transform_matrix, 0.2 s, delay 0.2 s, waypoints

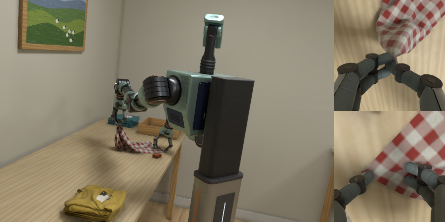R 581 -191 23, 18 13 -97, 78 59 22, 45, tips 0 -32 145, 12 30 147, -12 30 147. L 671 78 175, 1 0 -100, -86 -51 -1, 0, tips 0 4 142, 12 -5 144, -12 -5 144. Base. Camera -957 931 646, 79 -58 -19, -57 -81 12
right matrix: -0.600 0.779 0.182 0.581 0.800 0.586 0.131 -0.191 -0.005 0.224 -0.974 0.023; gripper: 0.045; thumb: 0.000 -0.032 0.145; index: 0.012 0.030 0.147; middle: -0.012 0.030 0.147
left matrix: 0.505 -0.863 0.013 0.671 -0.863 -0.505 0.003 0.078 0.004 -0.013 -1.000 0.175; gripper: 0.000; thumb: 0.000 0.004 0.142; index: 0.012 -0.005 0.144; middle: -0.012 -0.005 0.144
base: 0.000 0.000 0.000

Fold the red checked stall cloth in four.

right matrix: -0.607 0.781 0.144 0.580 0.794 0.598 0.104 -0.190 -0.005 0.178 -0.984 0.016; gripper: 0.054; thumb: 0.000 -0.041 0.146
left matrix: 0.509 -0.860 0.007 0.669 -0.860 -0.509 0.002 0.076 0.002 -0.007 -1.000 0.162; thumb: 0.000 -0.014 0.132; index: 0.012 0.010 0.137; middle: -0.012 0.010 0.137
base: 0.000 0.001 -0.001
